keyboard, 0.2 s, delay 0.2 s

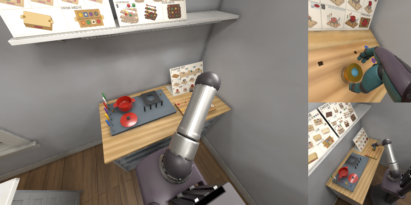R 416 741 659, -1 100 1, 50 0 87, 69, tips 15 4 125, 24 89 126, 6 89 126, -10 42 58, -22 41 52. Base. Camera 832, 0 76 65, 100 0 0

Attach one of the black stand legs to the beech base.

> z4 ring 0 0 2 little 0 0 1
